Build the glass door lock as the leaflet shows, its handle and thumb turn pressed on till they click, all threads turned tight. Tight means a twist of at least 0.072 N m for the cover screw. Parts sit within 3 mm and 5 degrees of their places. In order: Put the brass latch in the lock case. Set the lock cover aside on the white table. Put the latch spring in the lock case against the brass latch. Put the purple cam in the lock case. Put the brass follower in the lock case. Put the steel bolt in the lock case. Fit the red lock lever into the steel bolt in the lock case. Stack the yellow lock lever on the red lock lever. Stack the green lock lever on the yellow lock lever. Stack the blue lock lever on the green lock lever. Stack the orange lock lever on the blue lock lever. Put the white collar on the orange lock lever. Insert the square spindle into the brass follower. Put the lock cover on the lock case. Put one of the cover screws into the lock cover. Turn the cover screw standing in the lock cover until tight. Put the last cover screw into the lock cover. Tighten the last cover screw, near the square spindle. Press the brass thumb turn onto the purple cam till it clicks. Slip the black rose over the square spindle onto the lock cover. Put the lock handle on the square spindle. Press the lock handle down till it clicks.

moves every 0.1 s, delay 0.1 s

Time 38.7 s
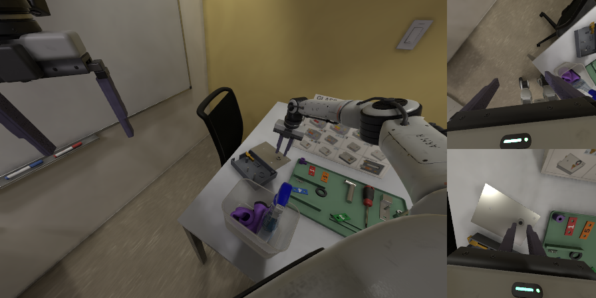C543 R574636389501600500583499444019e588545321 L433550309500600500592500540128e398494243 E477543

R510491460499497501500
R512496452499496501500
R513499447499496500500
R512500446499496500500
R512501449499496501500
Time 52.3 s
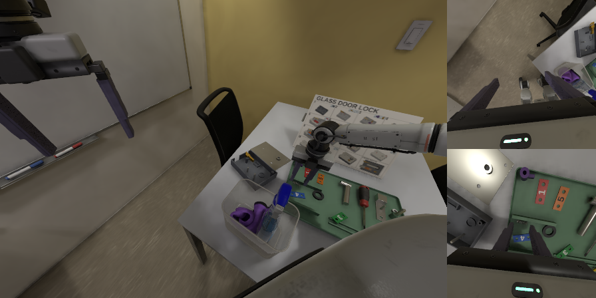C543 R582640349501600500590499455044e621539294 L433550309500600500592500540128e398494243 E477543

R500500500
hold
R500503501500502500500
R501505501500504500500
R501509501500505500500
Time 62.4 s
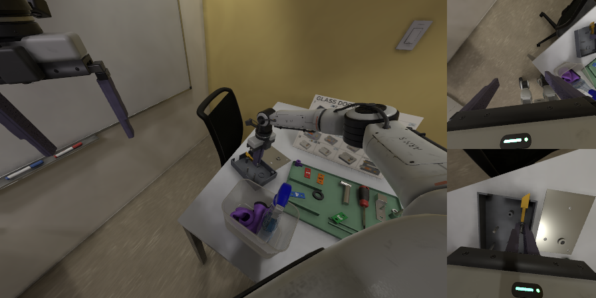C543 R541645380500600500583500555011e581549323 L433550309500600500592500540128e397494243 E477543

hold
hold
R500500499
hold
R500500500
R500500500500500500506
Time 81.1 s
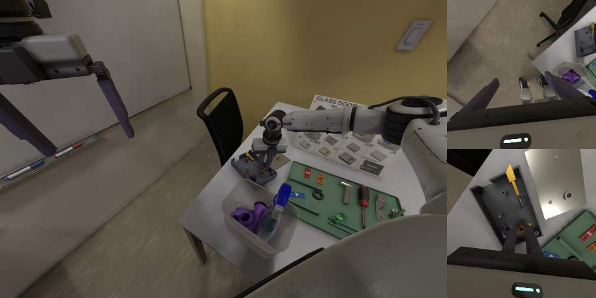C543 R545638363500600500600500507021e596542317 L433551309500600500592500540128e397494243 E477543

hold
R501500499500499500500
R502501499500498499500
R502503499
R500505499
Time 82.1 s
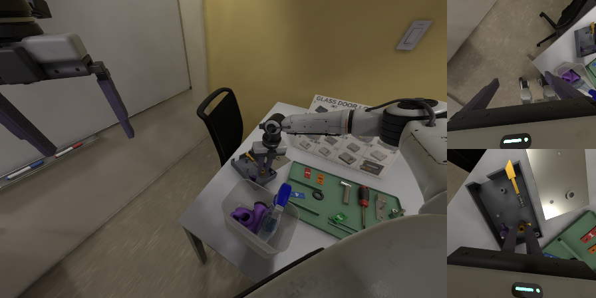C543 R545641363501600500600499509021e596543317 L433551309500600500592500540128e397495243 E477543

R501505500
R501506500
R500501501
R500500500
hold
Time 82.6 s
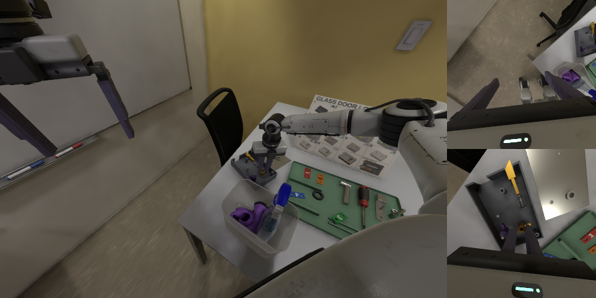C543 R545641363501600500600499509021e596543317 L433551309500600500592500540128e397494243 E477543

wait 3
R500500499
R501500498
R501501498
R501501497
R501501497499500500500
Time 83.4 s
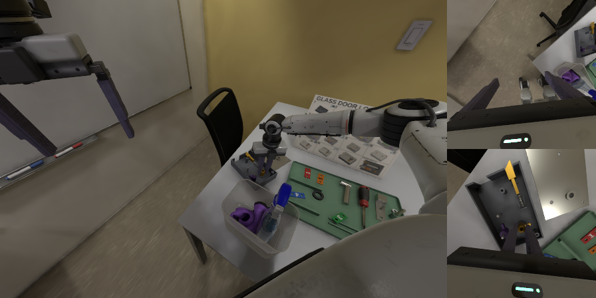C543 R545641363501600501600499509021e596543316 L433551309500600500592500540128e397494243 E477543

R501501496
hold
R502501496
hold
R503501497
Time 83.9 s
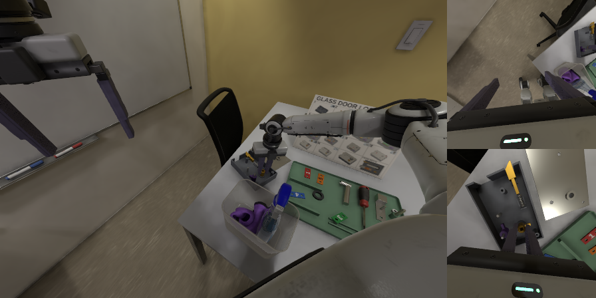C543 R545641363500600502600500509021e597543316 L433551309500600500592500540128e397494243 E477543

hold
R502501498
hold
R501501498
R500501498
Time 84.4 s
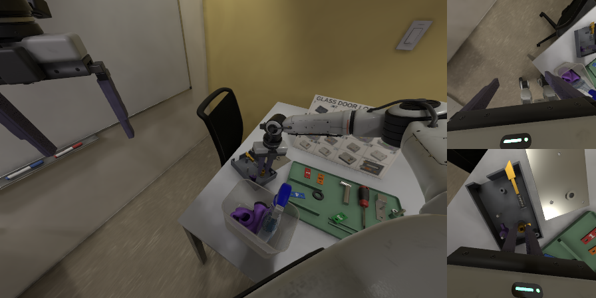C543 R545642363500600501600500509021e597543316 L433551309500600500592500540128e397494243 E477543

R500501497
hold
R501500496
hold
R502500496
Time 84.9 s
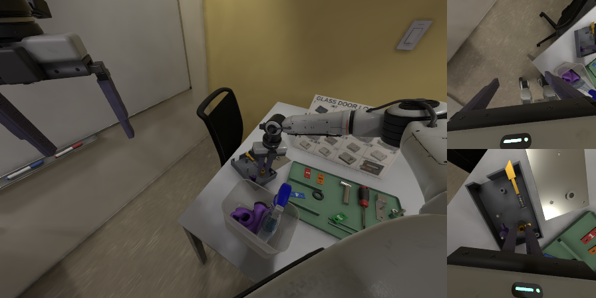C543 R545642363500600501600499509021e597543316 L433551309500600500592500540128e397494243 E477543

R503501496
R503501497
R503501498
R502501499
hold
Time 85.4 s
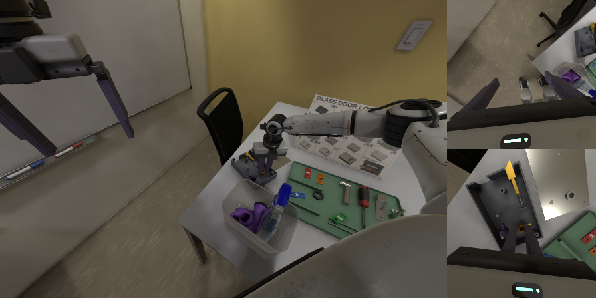C543 R546642363500600501600500509021e597543316 L433551309500600500592500540128e397494243 E477543

hold
R501501497
hold
hold
hold
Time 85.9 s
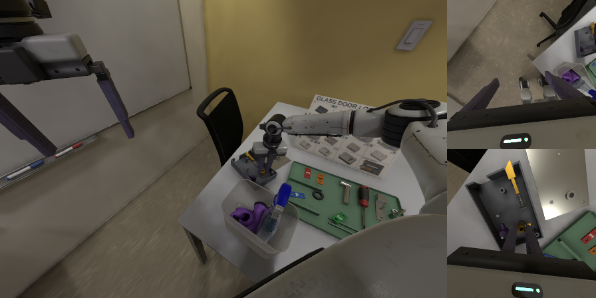C543 R545642363500600501600500509021e597543316 L433551309500600500592500540128e397494243 E477543

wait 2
R501503497499500500500
hold
R501503497
R501503497498500500500
hold
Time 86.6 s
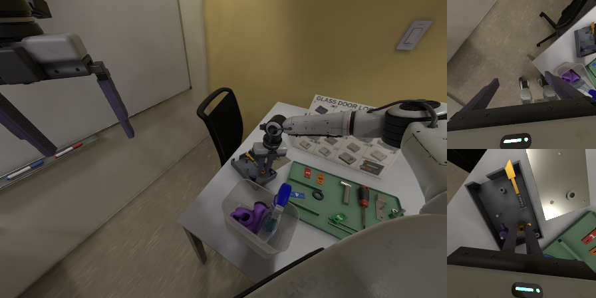C543 R545642363500600501600500509021e597544316 L433551309500600500592500540128e397494243 E477543

hold
hold
R500500500500500500500
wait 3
R500500500500500500510
R500500500500500500506
hold
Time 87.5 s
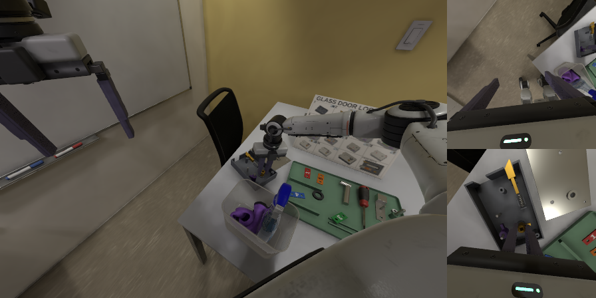C543 R545642363499600501600501509021e597544316 L433551309500600500592500540128e397494243 E477543

hold
R500498499
R501494498499500500500
R503489498
R506483497
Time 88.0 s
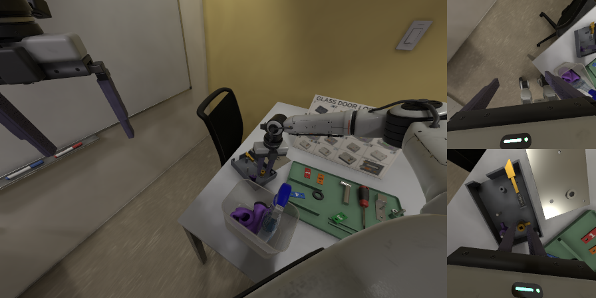C543 R546641362499600500600501509031e597543316 L433551309500600500592500540128e397494243 E477543

R515481495500502500511
R528485492500505500500
R541492488499507499500
R549497485499509500500
R554500483500509500500
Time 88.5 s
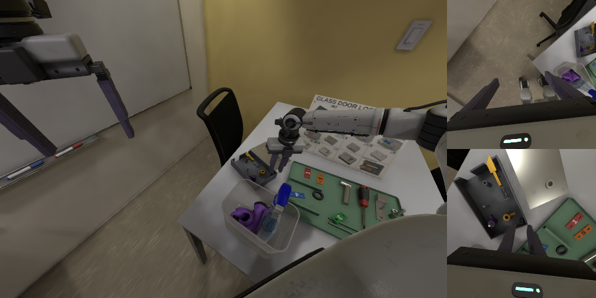C543 R560633358500600500600500501040e608540309 L433551309500600500592500540128e397495243 E477543

R556502482500509500500
R556501482499509500500
R555501483499510500500
R555501483500510499500
R555501483500509499500
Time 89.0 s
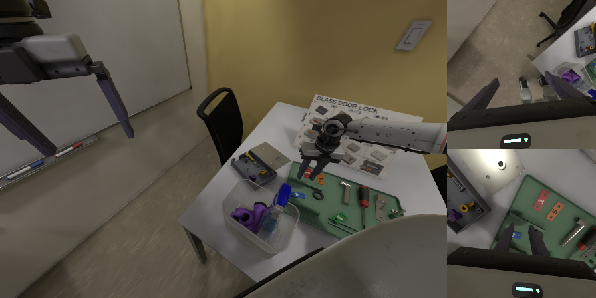C543 R590634349499600500598501483040e624540289 L433551309500600500592500540128e397495243 E477543

R555501483500509500500
R556501484500510500500
R556501483499510499500e509502472 Le500500500
R555501483499509499500
R555501483500509500500
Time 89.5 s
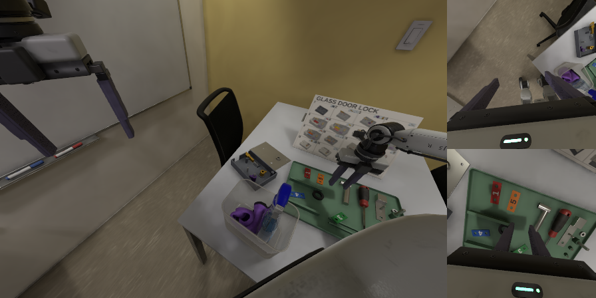C543 R621634339499600500594500465040e632539272 L433551309500600500592500540128e397495243 E477543

R556501483500509500500
R555500483500509499500
R555501483500509499500
R551503485500509499500e500503496
R542506488500508499500e500506502
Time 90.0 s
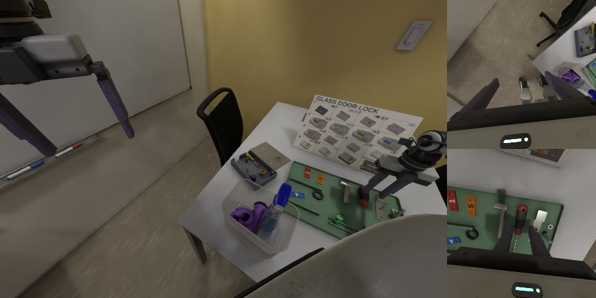C543 R651635330499600500586500450040e634539263 L433551309500600500592500540128e397495243 E477543

R530508491500505500500
R516508495
R506507499500501499500
hold
R501501500
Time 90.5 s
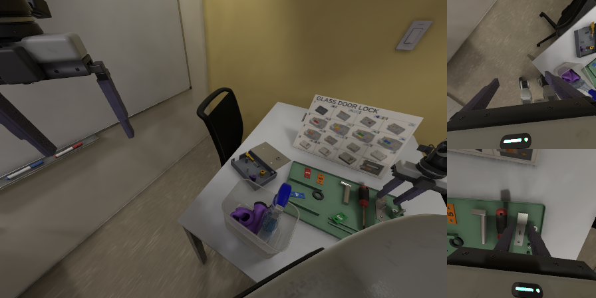C543 R662639327499600500583500444040e633540265 L433551309500600500592500540128e397495243 E477543

hold
hold
R499503500
R499506500
R499510501
R500513501501500499500
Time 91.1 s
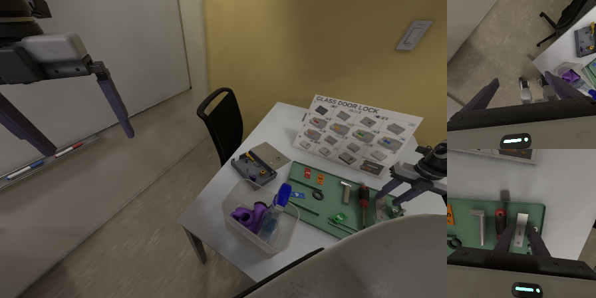C543 R662641327500600500583500444040e633541266 L433551309500600500592500540128e397494243 E477543

R500513501
R500511500
R500507500
R500504500500500500480
hold
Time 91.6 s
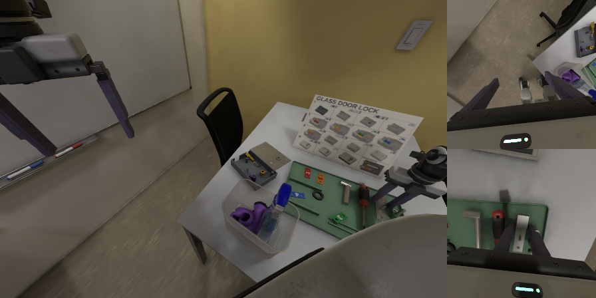C543 R662646327501600500583500444040e632541269 L433551309500600500592500540128e397494243 E477543

hold
hold
hold
R500495500
R500489500
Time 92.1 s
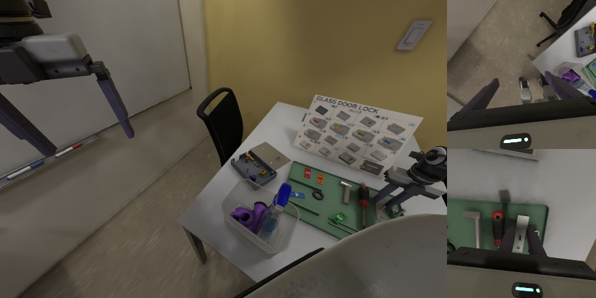C543 R662646327501600500583500444030e632541269 L433551309500600500592500540128e397494243 E477543

R500479500
R500470500
R499466500
R495467502500499501500e502499487
R485474506500496501500
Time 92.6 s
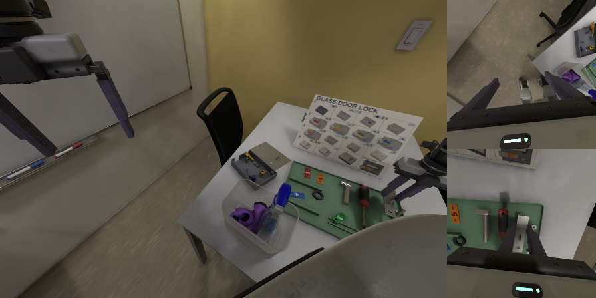C543 R661633327501600500583500444030e634539263 L433551309500600500592500540128e397495243 E477543

R473482511500493500500
R459491515499490500500
R449497520500488500500
R445500522500487500500
R444500522500487501500
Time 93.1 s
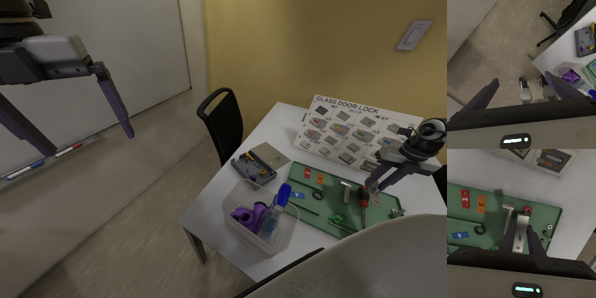C543 R642626335501600500591499459030e634538262 L433551309500600500592500540128e397495243 E477543

R444500522500487501500
R443501521500487501500
R444501522500487501500
R444500522500486501500
R444500521500486500500
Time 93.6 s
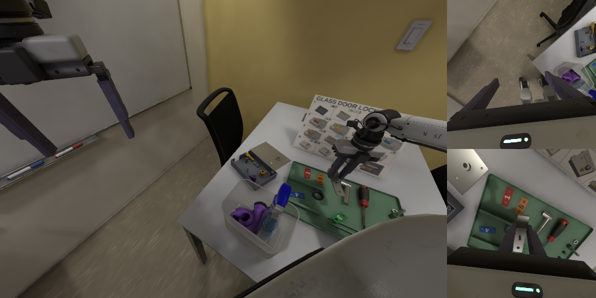C543 R611627347500600500598500483030e630538275 L433551309500600500592500540128e397495243 E477543

R444500521500487500500
R444500522500487501500
R444500522500487501500e477501538
R445500522501487500500e474499537
R445499523501487500500e470500536
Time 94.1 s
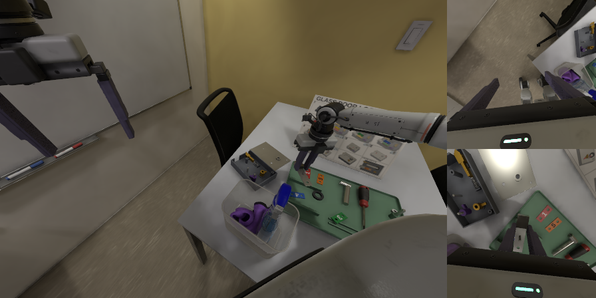C543 R580628358500600499600500508030e620540295 L433551309500600500592500540128e397495243 E477543

R445500522500487500500e466502535
R444500521500486501500e462501535
R444500521501486501500
R444500522501487500500
R444500522500487500500
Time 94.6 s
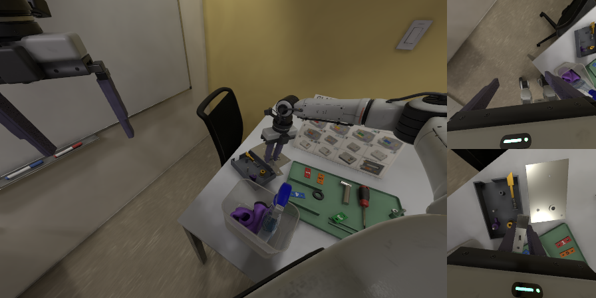C543 R550628370500600500594500533030e600540314 L433550309500600500592500540128e397494243 E477543

R445501522501487500500
R448502520501488501500
R454505518501489501500
R467510513501492500500
R480515508501495500500
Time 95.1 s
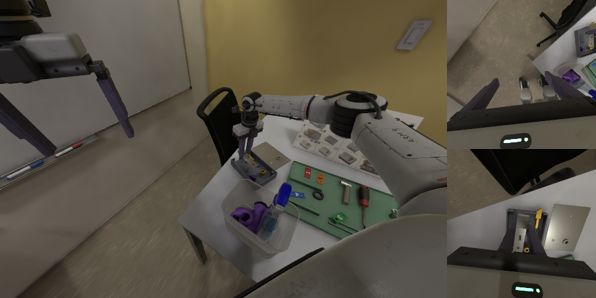C543 R522630381499600499585501553030e573544325 L433550309500600500592500540128e398494243 E477543

R491515504
R498511502
R501505501
R501501500
hold
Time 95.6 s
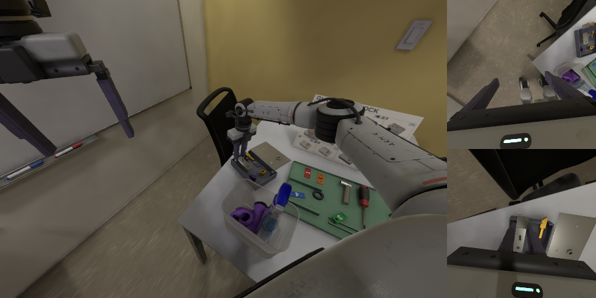C543 R519636382499600500583500556030e565548326 L433550309500600500592500540128e397494243 E477543

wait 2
R501501499500499499500
R501503499
R500504499
R500504500
R500504500
R500505500
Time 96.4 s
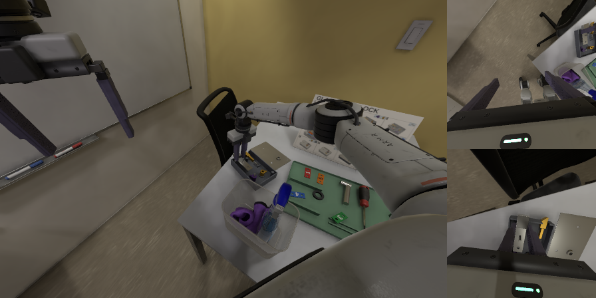C543 R519638382500600500583500556030e565549326 L433550309500600500592500540128e397494243 E477543

R500505500
R500505500
R500504500
R500504500
R500504500
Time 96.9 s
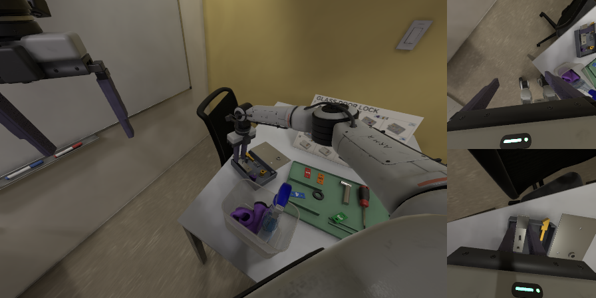C543 R519641382500600500583500556030e564550326 L433550309500600500592500540128e397494243 E477543

R500505500
R500505500
R500504500
R500504500
R500504500
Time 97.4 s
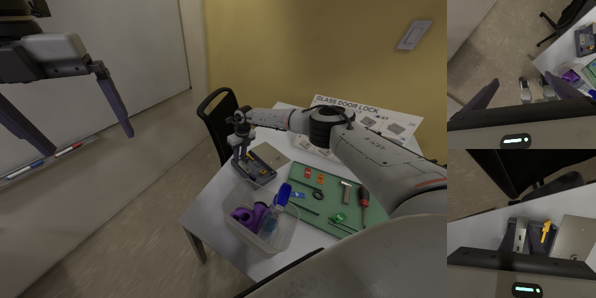C543 R519644382500600500583500556030e563552326 L433550309500600500592500540128e397494243 E477543

R500504500
R500502500
hold
hold
R500501499500500500510
R500501499500500500505
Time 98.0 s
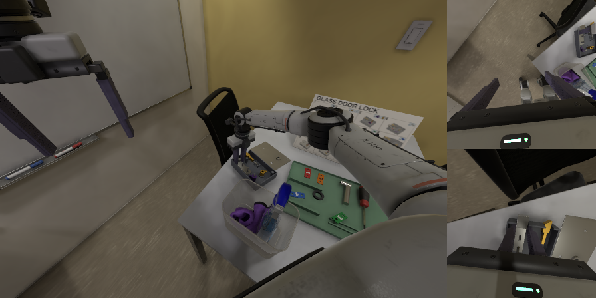C543 R519645382500600500583500556030e562553326 L433550309500600500592500540128e397494243 E477543

hold
hold
R500501500
hold
R500497500
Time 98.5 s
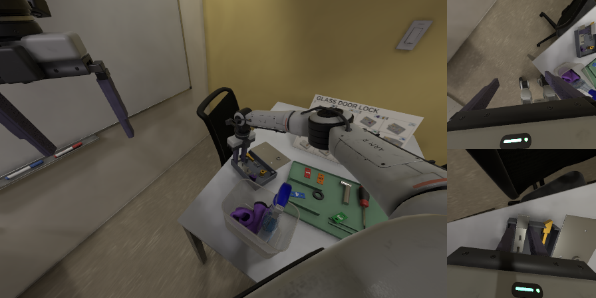C543 R519646382500600500583500556035e562553326 L433550309500600500592500540128e397494243 E477543

R500492500
R501484500
R503477500500498500500
R511476498500492500500
R523480496500484500500
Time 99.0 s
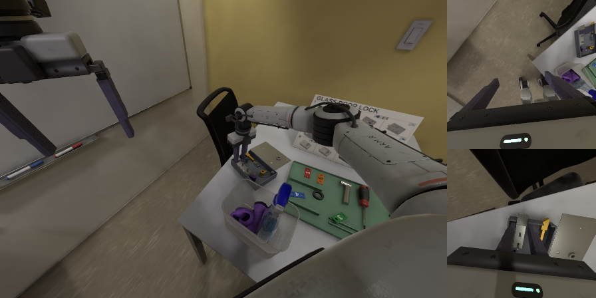C543 R520639382500600500582500557035e565549326 L433550309500600500592500540128e398494243 E477543

R537487493500474500500
R549494491500465500500
R557499489499460500500
R559500489499458500500
R558501488500457500500e542494479
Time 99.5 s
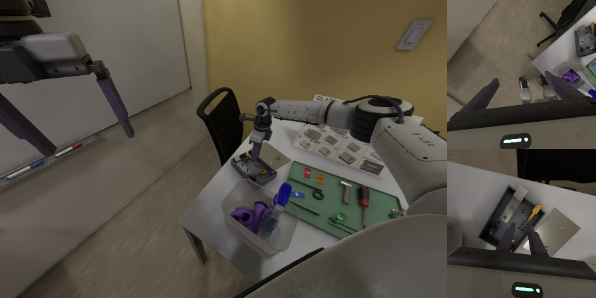C543 R541633378500600501542499591035e586545321 L433550309500600500592500540128e397494243 E477543

R558501488500457500500
R559500489499457500500
R559500489499457500500
R559500489500457500500
R558501489500457499500
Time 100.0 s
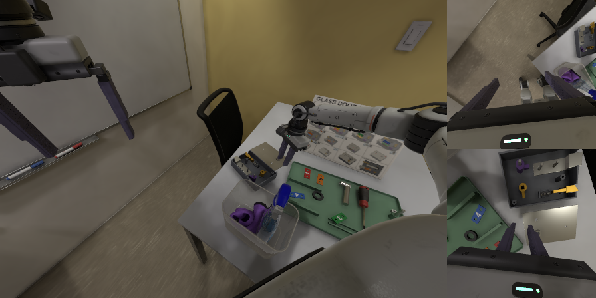C543 R573634372499600500464500593035e607543309 L433551309500600500592500540128e397495243 E477543

R554502490500459499500
R548506491500464499500
R537511493500473500500
R522517496500484500500
R510519499500492499500
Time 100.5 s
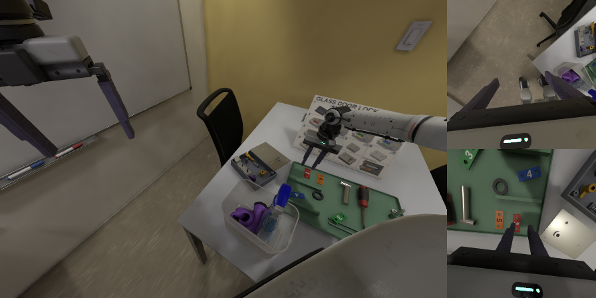C543 R600637367499600500413499550035e617543299 L433551309500600500592500540128e397495243 E477543

R502516500
R500509500
hold
hold
hold
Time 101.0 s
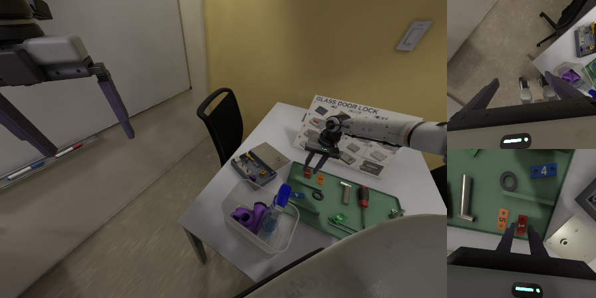C543 R603643367500600499410500543035e616545300 L433551309500600500592500540128e397495243 E477543

R500503501
R500507501
R500511500501501500500
R500512500
R500509500
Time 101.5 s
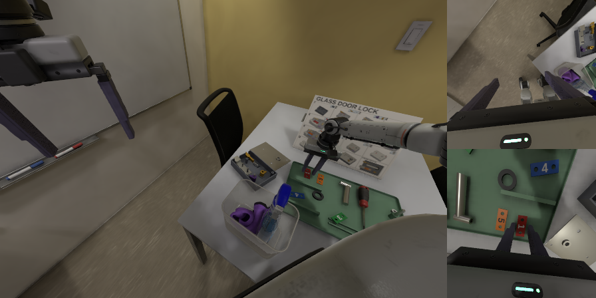C543 R603647367500600500410500544035e616546300 L433551309500600500592500540128e397495243 E477543

R500505500500500500482
hold
hold
hold
hold
R500495500
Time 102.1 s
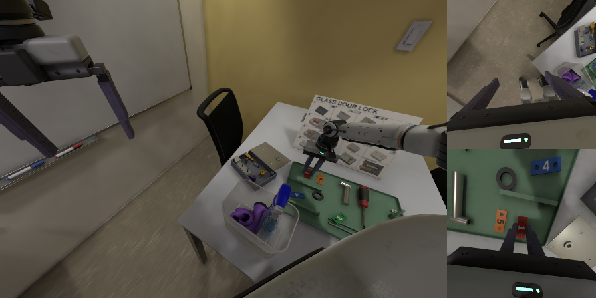C543 R603649367500600500410500544025e615547301 L433551309500600500592500540128e397495243 E477543

R500488500
R500478500
R497472500500502500500
R488473501500509501500
R477479502499518500500
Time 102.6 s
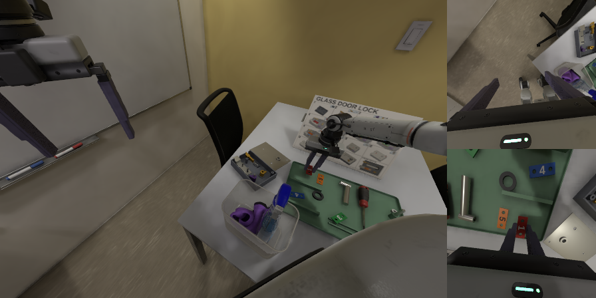C543 R602640367500600501411500545025e617544298 L433551309500600500592500540128e397495243 E477543

R462487503499529500500e492496511
R449494503499539500500e486497517
R444498504500544500500
R442500504500546501500
R441500504500546501500
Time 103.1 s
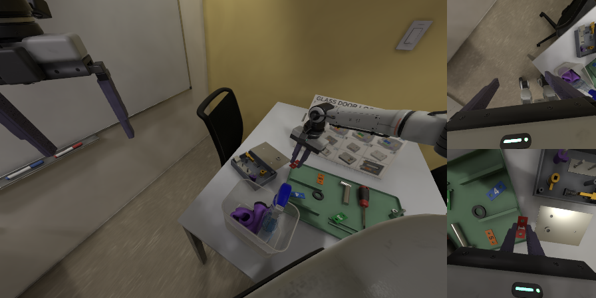C543 R581633368501600500450500587025e612542304 L433551309500600500592500540128e397495243 E477543

R441500504499546501500
R441500504499547501500
R442500504500547500500e466502522
R442500503500546500500e464499521
R444501503500545501500
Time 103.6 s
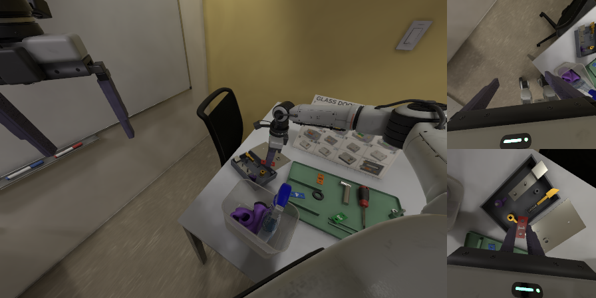C543 R549634370500600499534500594025e596544316 L433551309500600500592500540128e397495243 E477543

R453504503500538501500
R465508503500529500500
R480510502500517500500
R491509501501507500500
hold
